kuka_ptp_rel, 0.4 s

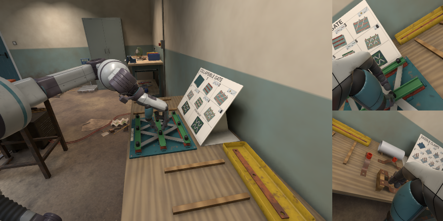R joints 139 58 -77 131 75 -92 71, 629 -171 171, 0 0 -100, 100 0 0, 119, tips 21 -14 152, 30 130 154, 6 130 155. L joints -30 106 72 126 59 -77 75, 692 365 63, 7 2 -100, -94 -33 -8, 3, tips 22 -41 153, 24 -74 154, 9 -56 79. Torso joints 274. Camera 826 -196 424, -16 89 -43, 99 17 -2

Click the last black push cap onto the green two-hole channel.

R: PTP_REL {A1 0.26, A2 -0.09, A3 0.15, A4 -0.11, A5 0.23, A6 -0.18, A7 -0.06}
L: PTP_REL {A1 5.92, A2 -1.85, A3 4.37, A4 5.79, A5 9.18, A6 -8.64, A7 -0.27}
L: GRIP(25.3)
L: SET_thumb({thumb_x 0.1, thumb_y 15.1, thumb_z 0.0})
L: SET_index({index_x -1.6, index_y -16.0, index_z 0.6})
L: SET_middle({middle_x 0.0, middle_y 1.6, middle_z 9.5})
SET_torso({t1 -2.4})
